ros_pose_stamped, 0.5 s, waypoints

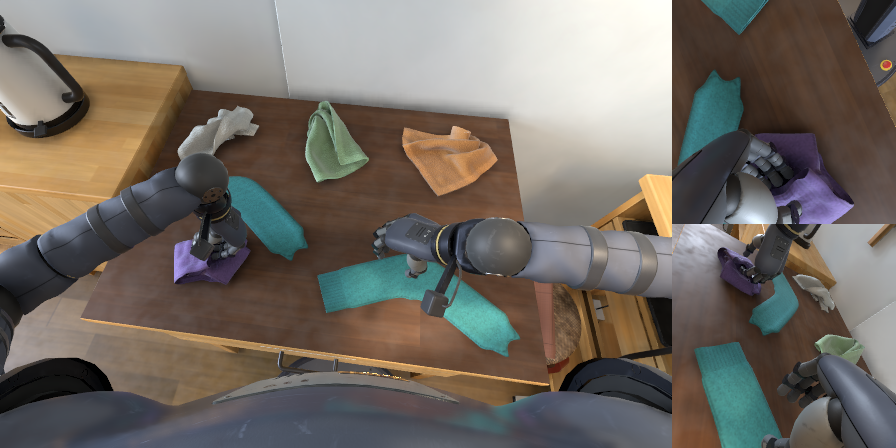R 336 -110 892, 0 0 -100, 66 75 0, 45, tips 15 17 124, 21 76 125, 4 77 125, -13 77 121, -28 79 110. L 376 257 851, -9 70 -71, -8 70 71, 24, tips 15 -27 124, 21 -66 125, 4 -66 125, -13 -67 122, -28 -69 109. Base. Head 0 62. Camera 114 1 1457, 47 0 -88, 0 -100 0
right_pose: {position: {x: 0.3358, y: -0.1097, z: 0.8919}, orientation: {x: -0.350, y: -0.937, z: 0.000, w: 0.001}}
right_gripper: {position: 0.0448}
right_thumb: {thumb_x: 0.0151, thumb_y: 0.0168, thumb_z: 0.1243}
right_index: {index_x: 0.0208, index_y: 0.0765, index_z: 0.1253}
right_middle: {middle_x: 0.0039, middle_y: 0.0767, middle_z: 0.1254}
right_ring: {ring_x: -0.0128, ring_y: 0.0770, ring_z: 0.1215}
right_little: {little_x: -0.0275, little_y: 0.0792, little_z: 0.1096}
left_pose: {position: {x: 0.3756, y: 0.2575, z: 0.8514}, orientation: {x: 0.056, y: -0.922, z: -0.382, w: 0.026}}
left_gripper: {position: 0.0239}
left_thumb: {thumb_x: 0.0149, thumb_y: -0.0272, thumb_z: 0.1239}
left_index: {index_x: 0.0211, index_y: -0.0664, index_z: 0.1254}
left_middle: {middle_x: 0.0036, middle_y: -0.0659, middle_z: 0.1251}
left_ring: {ring_x: -0.0128, ring_y: -0.0671, ring_z: 0.1217}
left_little: {little_x: -0.0280, little_y: -0.0689, little_z: 0.1093}
base: {forward: 0.0000, left: 0.0000, turn_left: 0.000}
head: {pan: 0.000, tilt: 1.082}

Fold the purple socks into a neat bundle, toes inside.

right_pose: {position: {x: 0.3361, y: -0.1102, z: 0.8918}, orientation: {x: -0.350, y: -0.937, z: 0.000, w: 0.001}}
right_gripper: {position: 0.0449}
right_thumb: {thumb_x: 0.0152, thumb_y: 0.0171, thumb_z: 0.1243}
right_middle: {middle_x: 0.0039, middle_y: 0.0762, middle_z: 0.1253}
right_ring: {ring_x: -0.0128, ring_y: 0.0768, ring_z: 0.1214}
right_little: {little_x: -0.0275, little_y: 0.0788, little_z: 0.1095}
left_pose: {position: {x: 0.3756, y: 0.2618, z: 0.8469}, orientation: {x: 0.056, y: -0.922, z: -0.381, w: 0.025}}
left_gripper: {position: 0.0218}
left_thumb: {thumb_x: 0.0150, thumb_y: -0.0291, thumb_z: 0.1239}
left_index: {index_x: 0.0211, index_y: -0.0639, index_z: 0.1254}
left_middle: {middle_x: 0.0036, middle_y: -0.0634, middle_z: 0.1250}
left_ring: {ring_x: -0.0127, ring_y: -0.0647, ring_z: 0.1217}
left_little: {little_x: -0.0280, little_y: -0.0664, little_z: 0.1093}
